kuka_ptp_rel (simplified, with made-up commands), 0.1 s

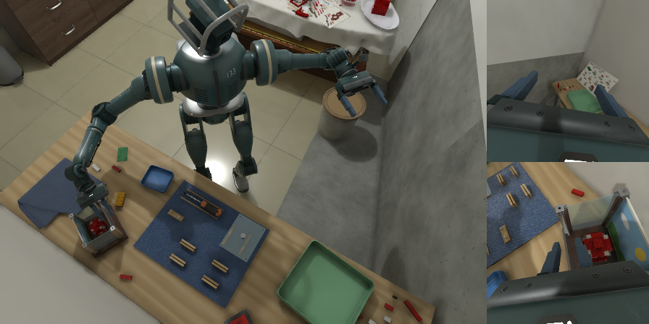R joints -16 54 29 89 -94 62 -45, 437 -537 111, 66 26 -70, 37 -93 0, 28. L joints -14 77 57 128 56 -64 -143, 441 451 523, 98 16 -13, 16 -99 1, 110. Torso joints 410. Base. Camera 965 -102 1308, -47 12 -88, 23 97 1

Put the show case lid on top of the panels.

R: PTP_REL {A1 -0.50, A2 0.71, A3 1.08, A4 1.05, A5 0.19, A6 0.74, A7 1.22}
R: GRIP(42.3)
L: PTP_REL {A1 0.01, A2 -0.04, A3 0.03, A4 -0.01, A5 0.03, A6 -0.01, A7 -0.05}
